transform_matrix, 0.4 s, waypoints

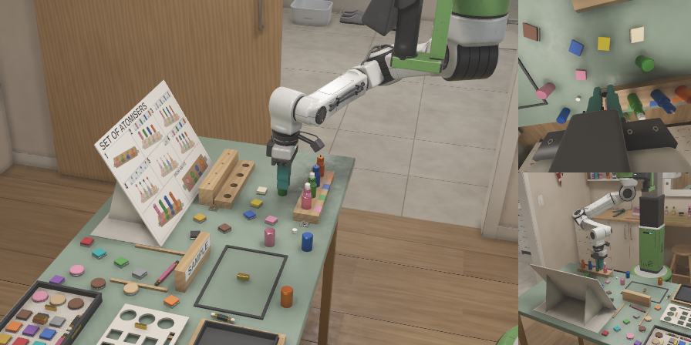R 730 7 891, 1 0 -100, 6 -100 0, 12. Base. Camera 307 1515 1804, 27 -83 -49, -95 -32 2
matrix: 0.998 0.062 0.007 0.730 0.062 -0.998 0.004 0.007 0.007 -0.003 -1.000 0.891; gripper: 0.012
base: 0.000 0.000 0.000

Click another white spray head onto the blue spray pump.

matrix: 0.998 0.062 0.003 0.696 0.062 -0.998 0.000 -0.074 0.003 0.000 -1.000 0.921; gripper: 0.000
